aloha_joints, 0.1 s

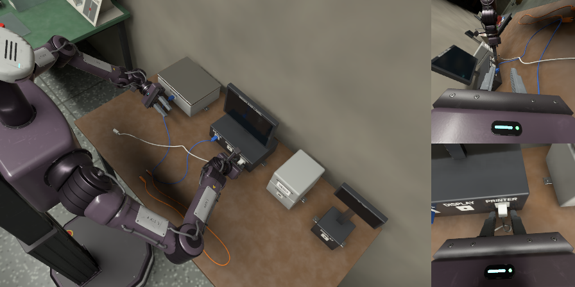R joints 33 50 -60 85 -13 -34 -102, 630 -283 850, 71 -1 -70, 0 -100 0, 30. L joints 64 35 -118 56 34 63 -157, 545 82 920, -2 -99 -16, -56 15 -82, 30. Torso joints 805. Base. Camera 37 -641 2069, 41 34 -85, 73 -68 8
[1.111, 0.609, -2.058, 0.971, 0.593, 1.095, -2.733, 0.27, 0.575, 0.878, -1.042, 1.488, -0.227, -0.598, -1.776, 0.27, 0.805, 0.000, 0.000, 0.000]

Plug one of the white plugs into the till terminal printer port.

[1.111, 0.609, -2.058, 0.973, 0.593, 1.094, -2.733, 0.27, 0.575, 0.880, -1.040, 1.492, -0.230, -0.600, -1.774, 0.27, 0.805, 0.000, 0.000, 0.000]
